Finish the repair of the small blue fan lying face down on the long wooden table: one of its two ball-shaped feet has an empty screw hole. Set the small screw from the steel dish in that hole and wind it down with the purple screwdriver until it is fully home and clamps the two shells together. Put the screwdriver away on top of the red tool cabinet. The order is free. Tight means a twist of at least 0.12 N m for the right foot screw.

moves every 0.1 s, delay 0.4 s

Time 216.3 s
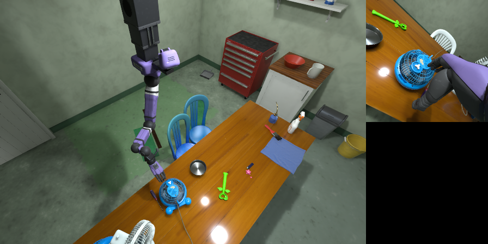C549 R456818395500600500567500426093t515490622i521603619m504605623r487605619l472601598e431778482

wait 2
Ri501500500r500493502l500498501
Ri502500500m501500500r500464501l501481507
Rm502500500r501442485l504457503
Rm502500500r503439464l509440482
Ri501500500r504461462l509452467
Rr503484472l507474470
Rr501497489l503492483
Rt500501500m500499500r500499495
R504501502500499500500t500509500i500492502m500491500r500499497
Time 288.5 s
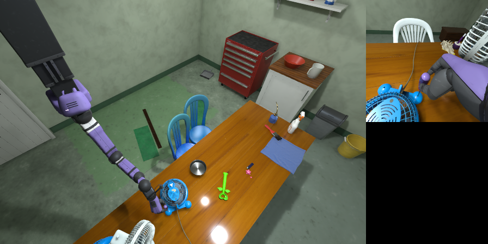C549 R469817335543589514510511401001t516531621i516563622m507532570r492528565l483531556e379779410

R499508506501529504500
R499508506501527504500
R498508506502524504500
R497508505501515503500
R497508504501506502500
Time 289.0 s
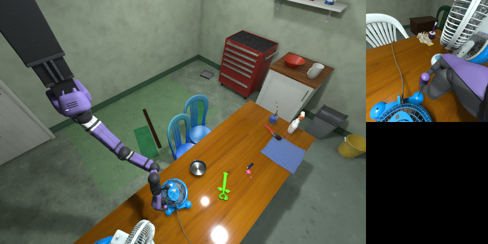C549 R469818336543590494461512409001t516531621i516563622m507532570r492528565l483531556e397769413

hold
hold
R498505501501495501500
R499502500500489500500
R499498501500490500500
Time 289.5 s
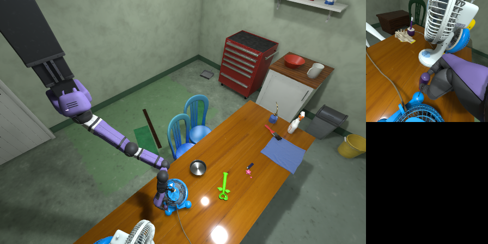C549 R469817336536592482434511426001t516531621i516563622m507532570r492528565l483531556e411755411

R500494503500493500500
R502491503
R502490503
R503489503500499500500
R502489501500496499500
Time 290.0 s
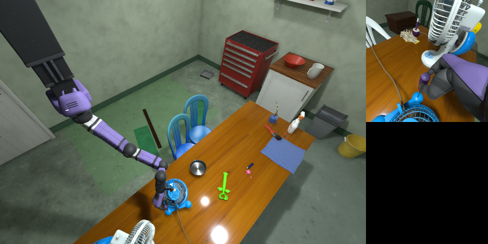C549 R468817336537592486442511420001t516531621i516563622m507532570r492528565l483531556e408759412

R500493498500484498500
R499498497500471498500
R497500497499465498500
R499498498499469497500
R499499499499476497500
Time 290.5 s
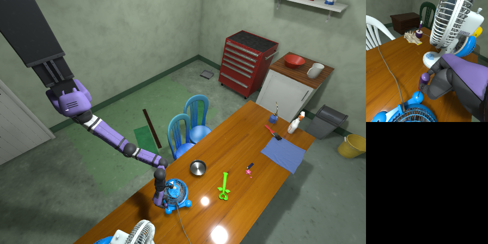C549 R470811338538592488446511417001t516531621i516563622m507532570r492528565l483531556e407760412

R500499499499480498500
R500500499500481498500
R501500499500481498500
R500500499500482498500
R500500499500482498500
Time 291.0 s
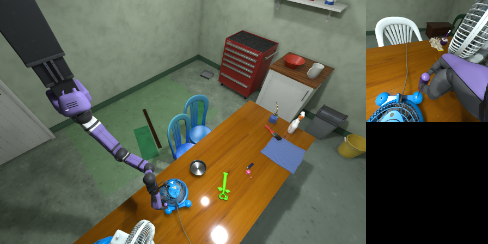C549 R470811337542590508494511401001t516531621i516563622m507532570r492528565l483531556e388775412

R500501499500480497500
R500501499500479497500
R500501499501479498500
R501500499501478498500
R501500499501478498500
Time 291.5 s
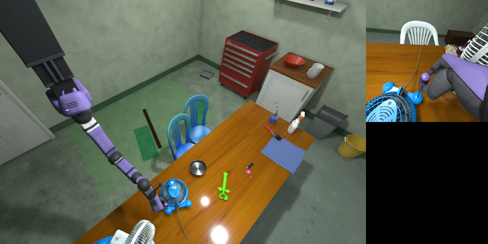C549 R470811337539590520527510404001t516531621i516563622m507532570r492528565l483531556e378778407

R501500499500478498500
R502501501500476498500
R503501502499474499500
R503500502498474499500
R503500502498475499500
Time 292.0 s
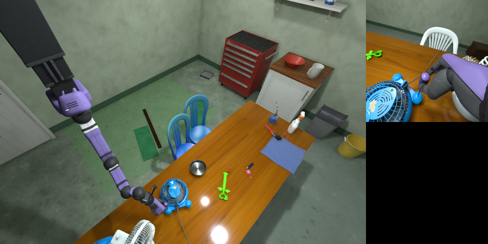C549 R470811337531589534561508421001t516531621i516563622m507532570r492528565l483531556e377772393

R502500502499482499500
hold
hold
hold
hold
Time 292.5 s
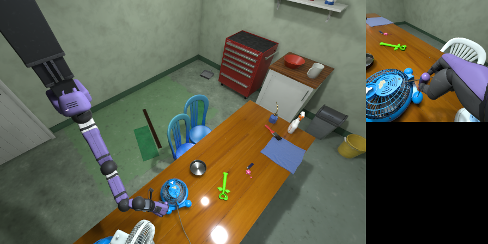C549 R471812338516590542590505456001t516531621i516563622m507532570r492528565l483531556e382756377

Rt504538479i508460480
hold
hold
R500501499
R500502499
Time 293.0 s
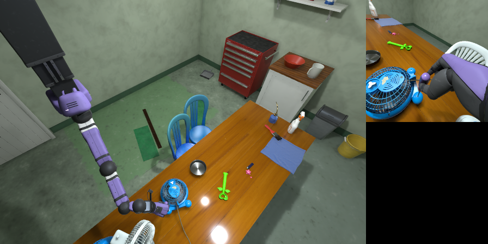C549 R471812338513590542592504462001t516531621i516563622m507532570r492528565l483531556e384752374

R500502499
hold
R500502500
R500503500
R500504500
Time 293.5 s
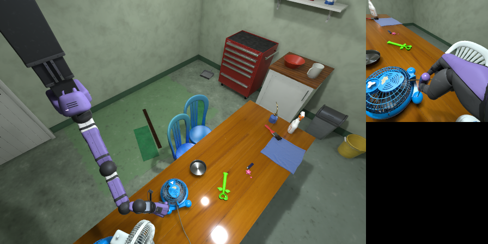C549 R471812338513590542592504462001t516531621i516563622m507532570r492528565l483531556e384752374

R499504499
R499505498
R498507498
R499507498
R498508498
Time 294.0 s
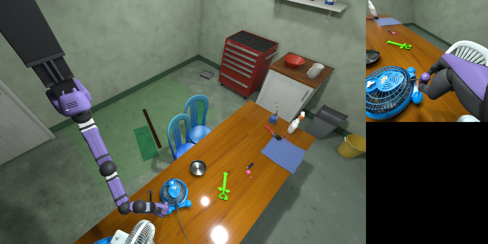C549 R471814338513590542592504462001t516531621i516563622m507532570r492528565l483531556e384751374

R499508499
R499508501
R498509503
R496510504
R497509504
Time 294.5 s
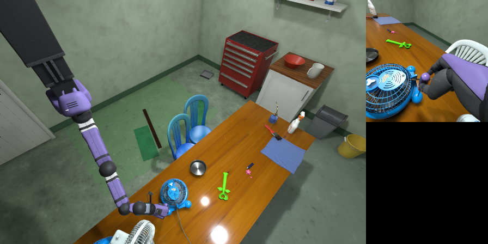C549 R470817336514590542592504462001t516531621i516563622m507532570r492528565l483531556e384750373

hold
hold
hold
R496509505501507501500
R494509505501514501500
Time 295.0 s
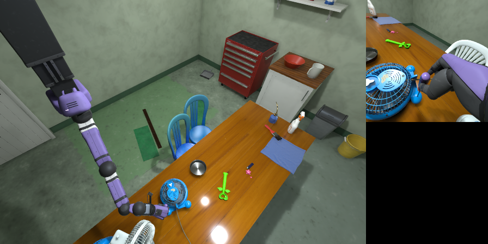C549 R471817336514590542592503462001t517531621i516563622m507532570r492528565l483531556e384750373

R493510506501518501500
R495510505501519501500
R495510505502519501500
R495510505502520501500
R495510505502525502500
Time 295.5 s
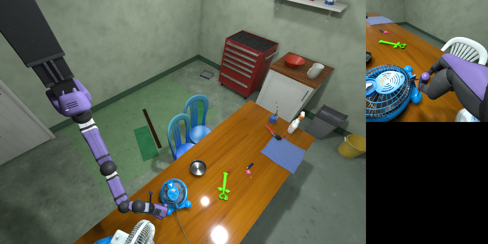C549 R470817336519590540587504451001t517531621i516563622m507532570r492528565l483531556e381757378

R495510506502531502500
R495510506502533503500
R495510506502530503500
R497509506501526503500
R497509506501525503500
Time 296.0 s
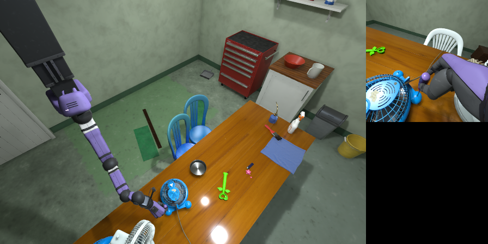C549 R469818335533589532561506421001t516531621i516563622m507532570r492528565l483531556e376772393

R498509507501525503500
R498509506501525503500
R498509506501526503500
R498509506501527504500
R498509507501528504500
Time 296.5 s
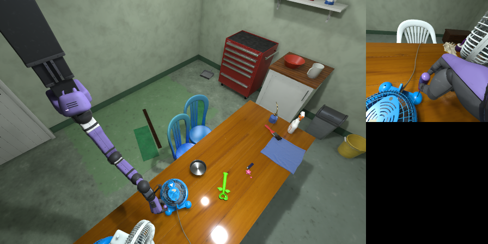C549 R469818335543589515515509402001t516531621i516563622m507532570r492528565l483531556e377779409

R499509506501528504500
R498509506501527504500
R499509505501526504500
R498509505502526504500
R498509505502520504500
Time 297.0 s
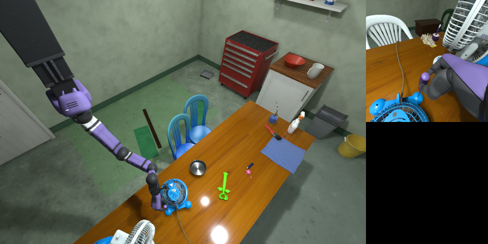C549 R468818336543590496469511406001t516531621i516563622m507532570r492528565l483531556e391773413

R497509505501510503500
hold
hold
R497509503501499501500
R498506502501495501500
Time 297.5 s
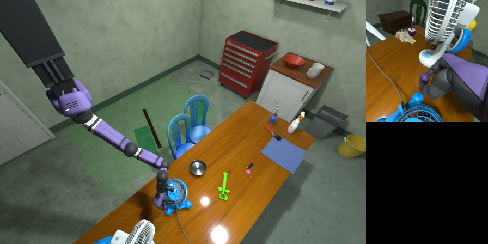C549 R469818336535592481434510426001t516531621i516563622m507532570r492528565l483531556e410756411

R498502500500490500500
R499498501500490500500
R499495502500493500500
R502491503
R502489503
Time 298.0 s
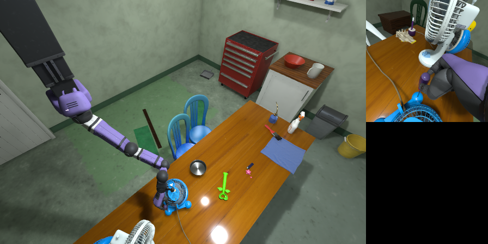C549 R469817336535592483437510423001t516531621i516563622m507532570r492528565l483531556e411756411

R503489503500499500500
R501490501500496500500
R501493498499484499500
R500497497499471498500
R497500497499465497500
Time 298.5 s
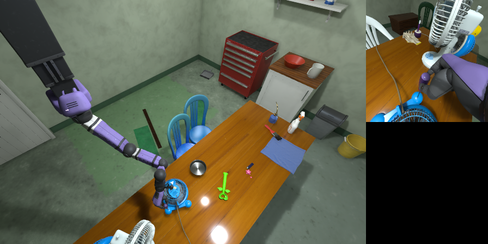C549 R469813338537592486444510418001t516531621i516563622m507532570r492528565l483531556e407760412

R498499497499468497500
R499499499499475497500
R501499500500480498500
R500500499500481498500
R500499498499481498500
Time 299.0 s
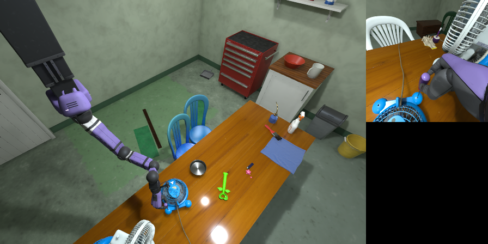C549 R469811337542591502481510402001t516531621i516563622m507532570r492528565l483531556e395771413

R499500499500482498500
R501500500500481497500
R500500499500480497500
R500502500501479498500
R501501499501479498500
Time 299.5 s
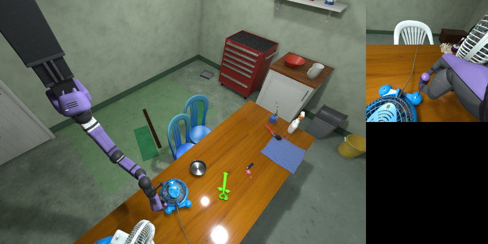C549 R469811337540590516518509402001t516531621i516563622m507532570r492528565l483531556e381778410

R501501499501479498500
R500501499500479498500
R502500499500478498500
R502500501500475498500
R503500501499474499500
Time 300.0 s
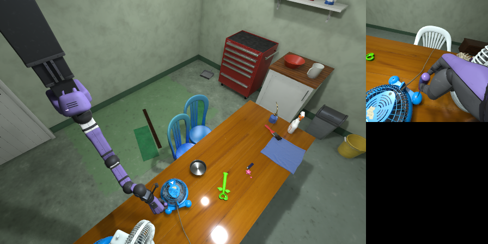C549 R470811337535589529552507415001t516531621i516563622m507532570r492528565l483531556e376776400

R503500502498473499500
R503500503499474499500
R501500501499483499500
hold
R499501502
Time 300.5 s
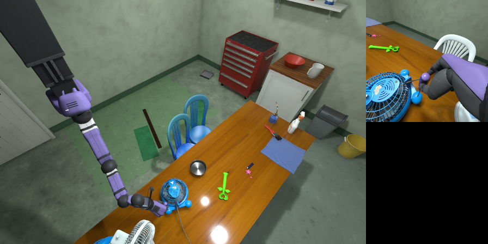C549 R470812337522589539583504444001t516531621i516563622m507532570r492528565l483531556e379765384

R501500500501500500500
hold
hold
hold
R500500501
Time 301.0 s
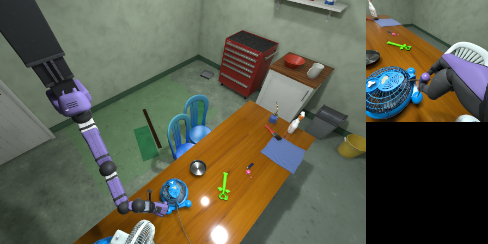C549 R471812338515590542592503462001t516531621i516563622m507532570r492528565l483531556e383753375

R500500502
R500501502
R500502500
R500502500
R500502500
R499503500
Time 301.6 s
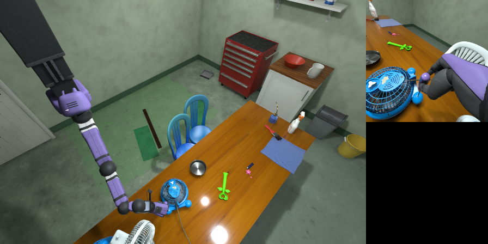C549 R471812339515589542592503462001t516531621i516563622m507532570r492528565l483531556e383753375

R499504499
R498506498
R499507498
R499508498
R499508498
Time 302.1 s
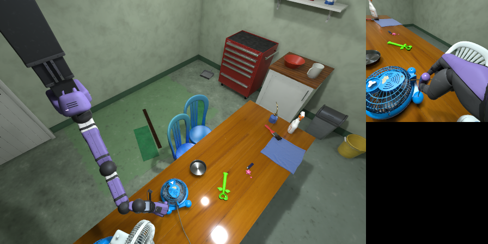C549 R471813339515589542592503462001t516531621i516563622m507532570r492528565l483531556e383753375

R498508499
R498508501
R498510503
R497511505
hold
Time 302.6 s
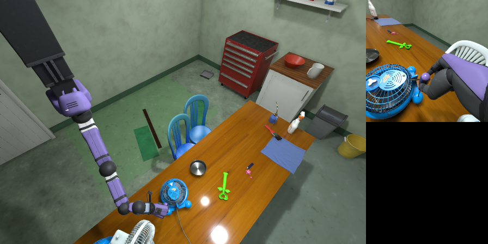C549 R470816337515589542592503462001t516531621i516563622m507532570r492528565l483531556e383752374

hold
R496510504501509501500
R495510504501518502500
R494510506502522502500
R495510504502522502500
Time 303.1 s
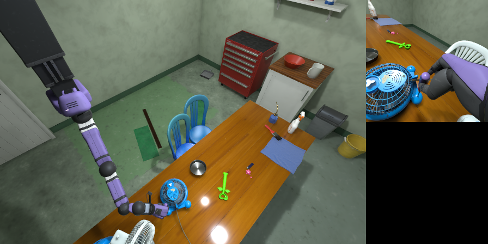C549 R470817337515590542592502462001t518531621i516563622m507532570r492528565l483531556e383752374

R495510504502524502500
R495510505502528502500
R495510505503532502500
R495510505503532502500
R496510506502529503500
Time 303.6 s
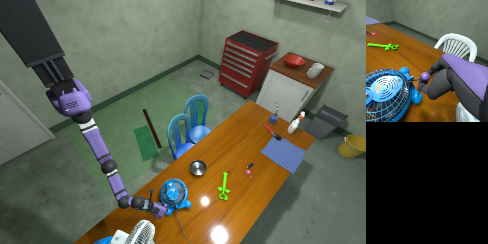C549 R470817336525589538578504438001t518531621i516563622m507532570r492528565l483531556e377766386

R497509507501526503500
R497509507501525503500
R497509506501524503500
R497509506501525503500
R498509506501527504500
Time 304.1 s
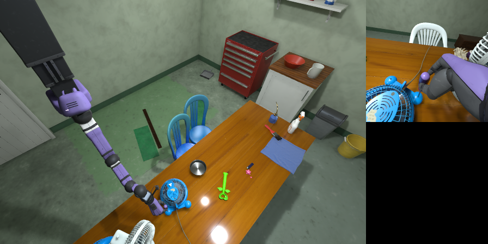C549 R469818335540589524536508407001t518531621i516563622m507532570r492528565l483531556e375778405

R498509507501527504500
R499509507501527504500
R498509506501527504500
R499509506502527504500
R498509506502526504500
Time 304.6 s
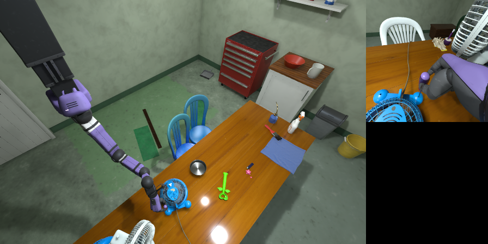C549 R468818336545589505491510401001t518531621i516563622m507532570r492528565l483531556e384777413

R498509506502526504500
R498509506502519503500
hold
R495509504
hold
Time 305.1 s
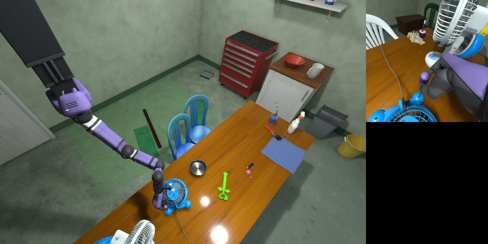C549 R469818336539591486446511416001t518531621i516563622m507532570r492528565l483531556e404763413

hold
R498507502501496501500
R499503501501491500500
R499499501500490499500
R500495502500492499500
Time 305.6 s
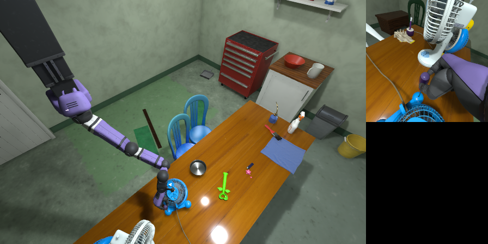C549 R468817336535592481433510426001t518531621i516563622m507532570r492528565l483531556e412755411

R501493503500495500500
R503490503
R502490503
R501489502500498500500
R501491499500488499500
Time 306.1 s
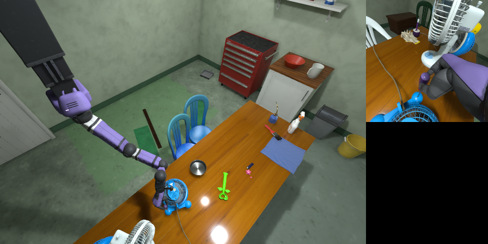C549 R468816337537592485443510419001t517531621i516563622m507532570r492528565l483531556e407760412

R500495497500475498500
R497500496499466497500
R498499497499467497500
R499499499499473497500
R501499499499479497500
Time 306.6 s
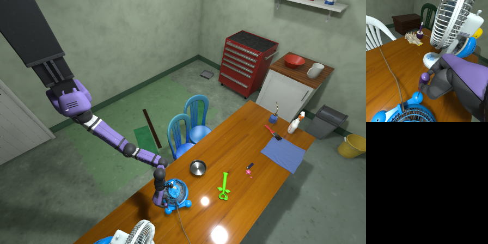C549 R470811338538592489450511414001t517531621i516563622m507532570r492528565l483531556e405762413

R500500499500481498500
R500499499500482498500
R500499499500482498500
R500501500500481498500
R501500499500480498500
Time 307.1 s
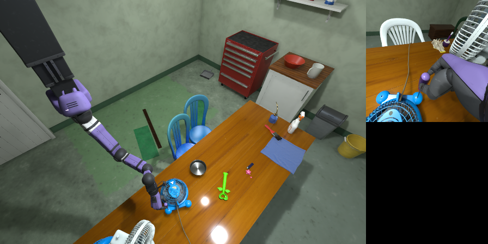C549 R469811337542590509499510401001t517531621i516563622m507532570r492528565l483531556e386776412

R500500499500480497500
R500501499500479497500
R500501499501479498500
R501500499501479498500
R502500499501478498500
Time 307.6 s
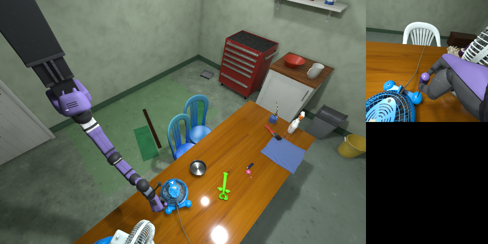C549 R470811337539590522532509406001t517531621i516563622m507532570r492528565l483531556e377778406

R502501500500476498500
R503500501499474499500t505538479i508461481
R503501502498473499500
R503500502498473498500
R502500502499479499500
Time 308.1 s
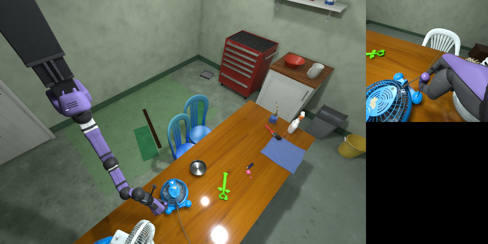C549 R470811337531589535565507424001t517531621i516563622m507532570r492528565l483531556e376771392

R501499501500490500500
R500500501
hold
hold
R500500500
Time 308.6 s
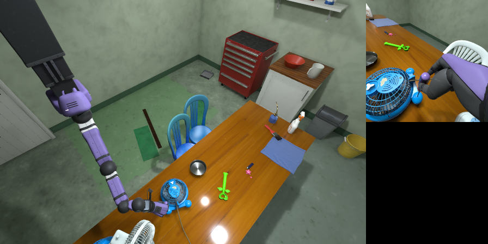C549 R471812338515590542592503460001t518531621i516563622m507532570r492528565l483531556e382754376

hold
hold
R500500500499500499500
R500500500498500498500
hold
hold
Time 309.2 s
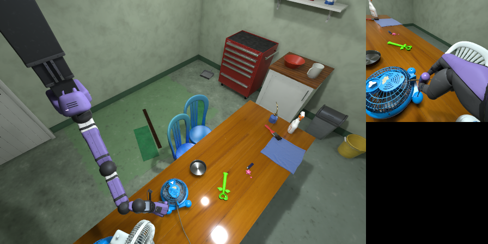C549 R471812338514589542592504462001t518531621i516563622m507532570r492528565l483531556e383753375

R501500499
hold
R500500500
hold
hold
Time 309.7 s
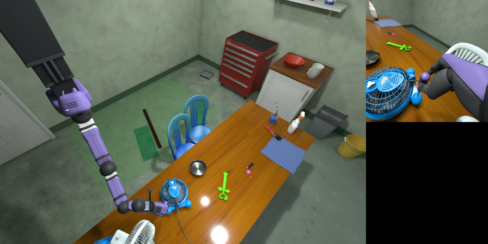C549 R471812338516590541592501462001t518531621i516563622m507532570r492528565l483531556e382754376

hold
R500501500
hold
R501501500
R501501500
R500502500
R499503500
R499503500
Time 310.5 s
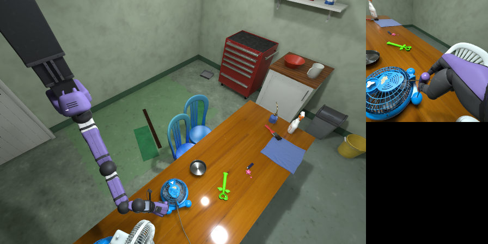C549 R471812338515590541592501462001t518531621i516563622m507532570r492528565l483531556e382754376

R500503499
R499505499
R499506499
R498507498t502538479
R499508498
